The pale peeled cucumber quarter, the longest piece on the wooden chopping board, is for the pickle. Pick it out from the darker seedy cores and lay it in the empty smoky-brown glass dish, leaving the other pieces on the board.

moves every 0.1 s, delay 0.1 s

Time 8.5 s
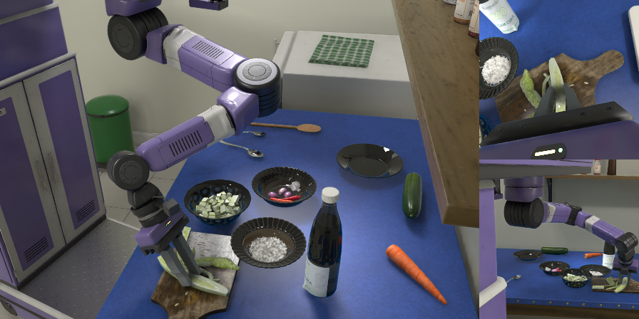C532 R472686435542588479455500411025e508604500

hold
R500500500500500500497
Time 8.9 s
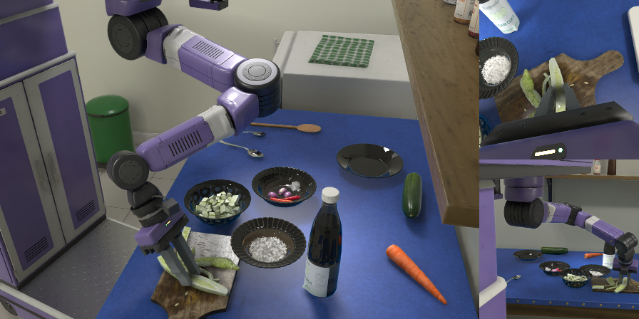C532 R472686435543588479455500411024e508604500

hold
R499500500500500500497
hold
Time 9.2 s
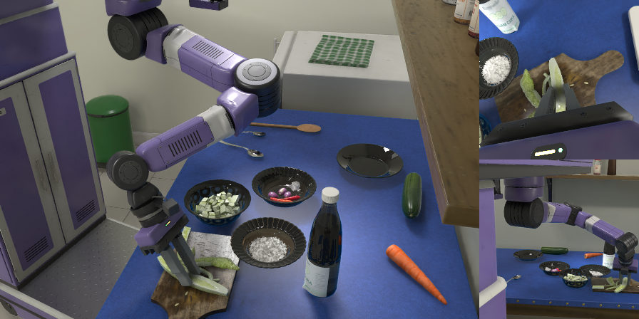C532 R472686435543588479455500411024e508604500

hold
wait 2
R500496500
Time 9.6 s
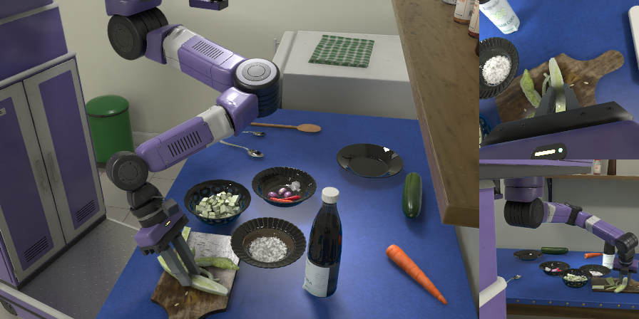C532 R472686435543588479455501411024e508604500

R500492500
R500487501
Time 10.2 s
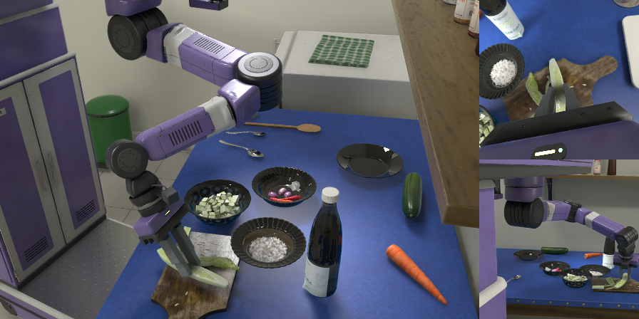C532 R472678435543588479455500411023e509601500

R502484503
R503486503
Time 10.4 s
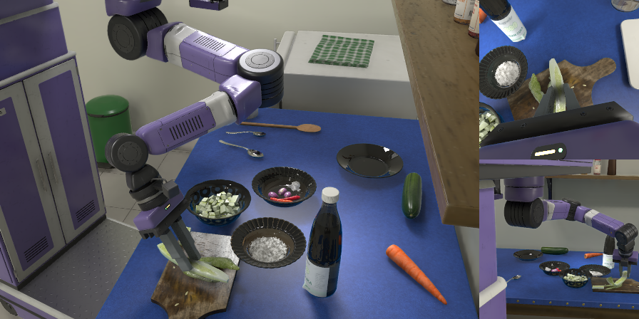C532 R472676436543588479455500411023e510599501

R502489503
R501493502
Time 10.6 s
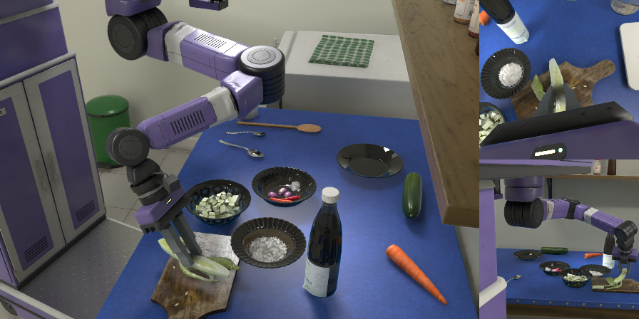C532 R473672436543588479455500411023e511597502

hold
hold
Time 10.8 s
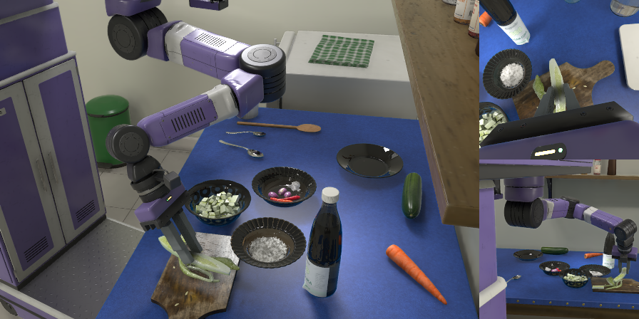C532 R474671437543588479455500411023e511597502

hold
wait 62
Re501507502
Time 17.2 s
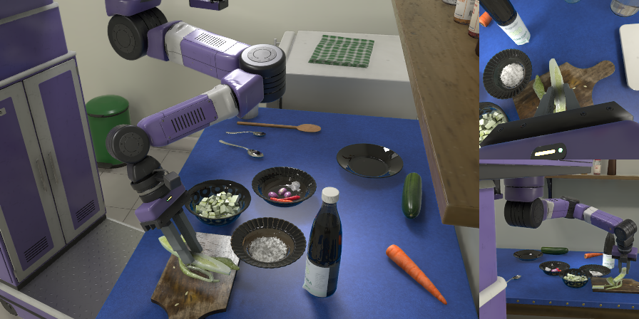C532 R474672437543588479455500411023e511597502

Re501514503
Re501521505
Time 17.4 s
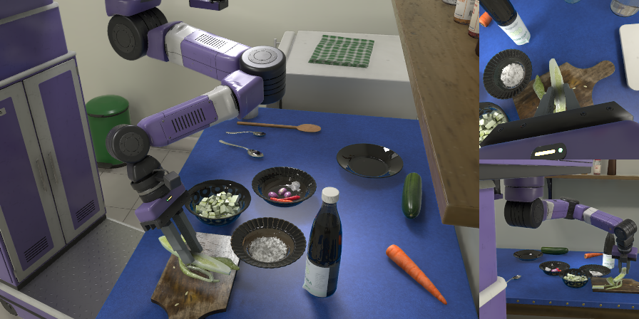C532 R474671437543588479455500411023e511598502

R502497502
R506494506
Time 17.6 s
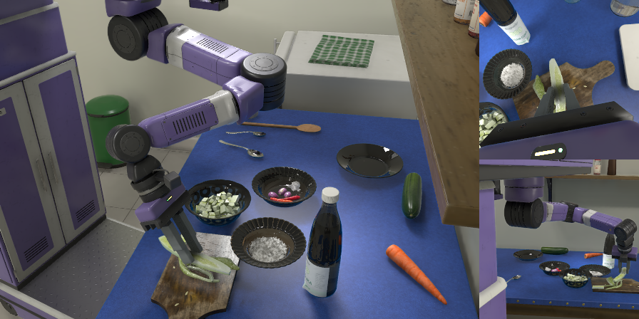C532 R474671437543588479455500411023e511602503

R513490512e511490514
R521488520
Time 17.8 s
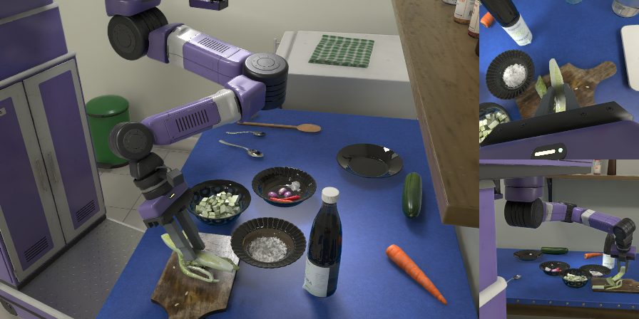C532 R476670438543588479455500411023e512603505

R528487527500499500500
R534488533500498500500
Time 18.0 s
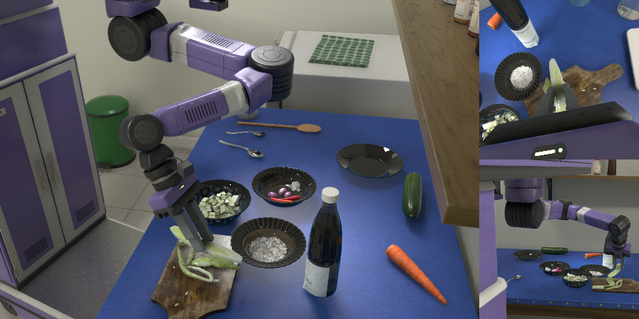C532 R481668443543588479455500411023e516600510

R538489536500498500500
R540491537500498500500
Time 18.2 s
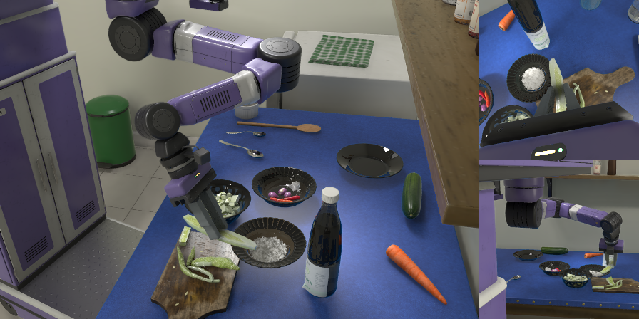C532 R489665451543588479457500410023e521598519

R540492537500498500500e516490556
R540493537500498500500e511488555
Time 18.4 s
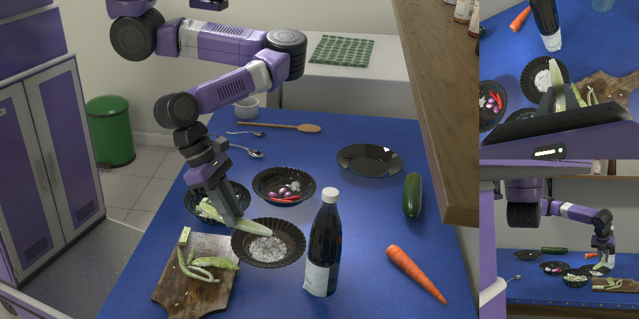C532 R498664458543588480458500409023e525597531

R540494537500497500500
R539496537501497500500
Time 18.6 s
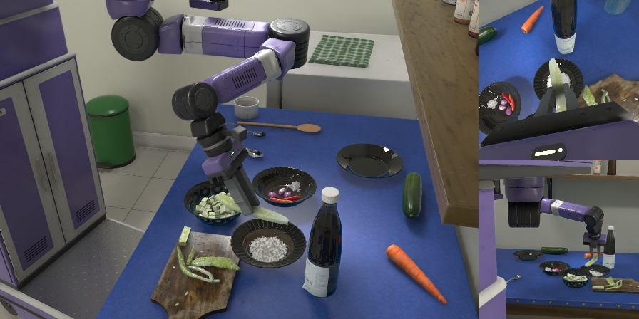C532 R505663464543588480459500409023e528594544

R540496537501498500500
R540496537500498500500
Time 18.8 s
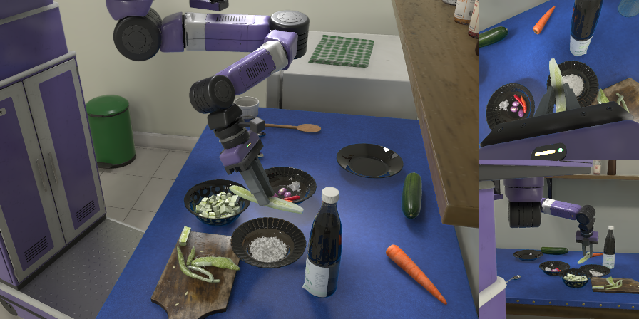C532 R516662475544588482461500408023e529592556

R539496537500497500500e493510559
R539497537500497500500e488529557
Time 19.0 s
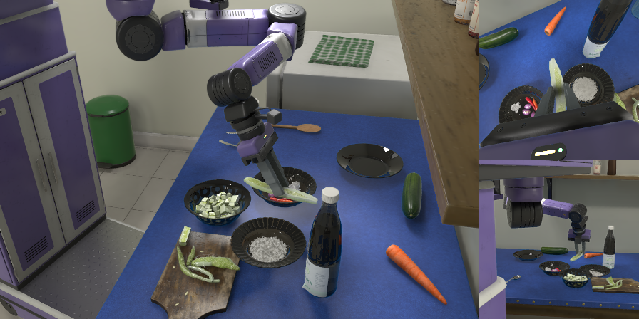C532 R525661483544588482462500407023e529591569

R540499537500497499500e484532552
R540499537e482520547
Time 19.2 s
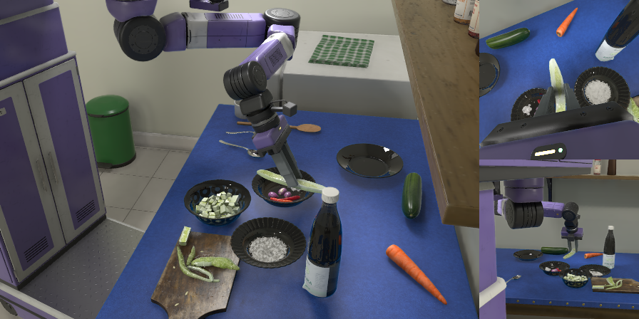C532 R533661491544588483464499407023e526597582

R540499536500498499500
R540500536500497500500e483505536
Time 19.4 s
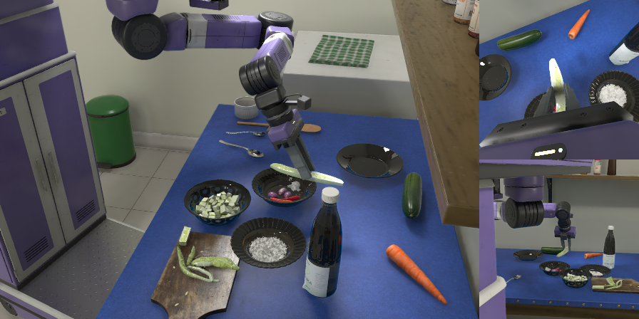C532 R540661497544588483465500406023e522602592

R540500537500497500500e482507534
R539501537500498500500
